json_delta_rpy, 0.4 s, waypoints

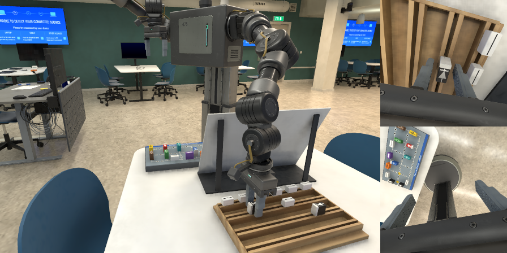R 301 -99 455, 0 0 -100, 0 -100 0, 110. L 534 567 50, 0 0 -100, -53 -85 0, 36. Base. Camera 1064 794 479, -71 -63 -32, -66 75 0

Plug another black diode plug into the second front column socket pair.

{"right": {"position": {"x": -0.4, "y": 0.1, "z": 0.0}, "rotation": {"roll": 0.0, "pitch": -0.1, "yaw": 0.0}}, "left": {"position": {"x": -0.4, "y": 0.3, "z": 0.2}, "rotation": {"roll": 0.0, "pitch": -0.1, "yaw": 0.0}, "grip": 0.00}, "base": {"forward": 0.1, "left": 0.0, "turn_left": 0.0}}
